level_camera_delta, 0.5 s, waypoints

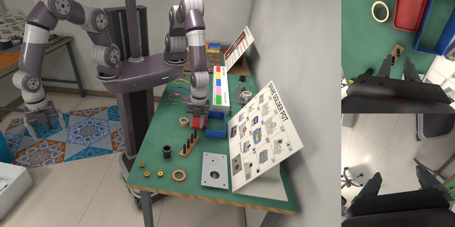R -479 542 628, 0 100 0, 87 0 50, 94. L 117 589 736, 0 100 0, 98 0 -17, 34. Base. Camera 1482, 0 58 81, 100 0 0

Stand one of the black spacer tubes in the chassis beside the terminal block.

R500500500 L500545500
